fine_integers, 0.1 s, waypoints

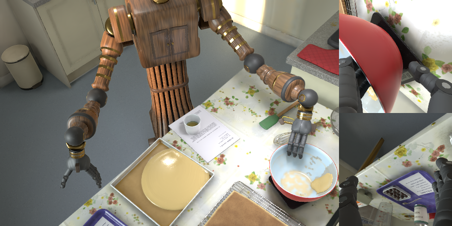R 702 -536 124, 31 -20 -93, 7 98 -18, 126, tips 0 -75 145, 23 74 147, 0 74 147, -23 74 147. L 805 381 97, 51 -32 -80, -53 61 -58, 45, tips 0 32 145, 23 -32 147, 0 -30 147, -23 -31 147. Camera 1486 -218 1301, -66 8 -75, 23 97 -10
70226,-53577,12368,578,28105,-2760,12610,0,-7530,14509,2303,7364,14674,0,7364,14674,-2303,7364,14674,80461,38080,9694,-10045,24740,-7234,4490,0,3220,14475,2303,-3242,14687,0,-3040,14672,-2303,-3075,14678

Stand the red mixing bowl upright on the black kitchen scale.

70217,-53568,12383,613,28226,-2645,12610,0,-7528,14510,2303,7360,14675,0,7360,14675,-2303,7360,14675,80401,38094,9626,-10043,24744,-7233,4463,0,3258,14443,2303,-3055,14681,0,-3003,14674,-2303,-3103,14678
